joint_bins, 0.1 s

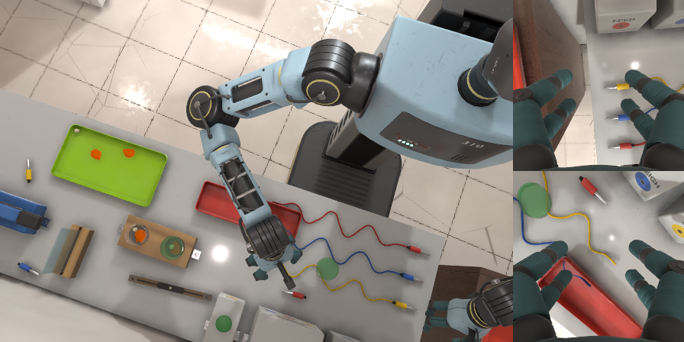R joints 20 52 -30 123 57 -90 89, 420 -207 119, 18 19 -97, 72 -69 0, 62, tips 18 -39 131, 19 39 131, -19 40 131, -19 -39 131. L joints 25 50 -36 130 -138 94 -43, 439 198 147, 37 -4 -93, -9 -100 0, 53, tips 18 35 131, 19 -34 131, -19 -34 131, -19 35 131. Torso joints 742. Base. Camera 424 -268 1136, -19 -5 -98, -32 95 1

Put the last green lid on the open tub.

137 109 111 120 117 116 137 141 128 128 128 128 128 128 128 128 128 128 128 128 128 128 128 128 128 128 128 122 128 128 128 128 128 128 128 128 128 128 128 128 128 128 128 128
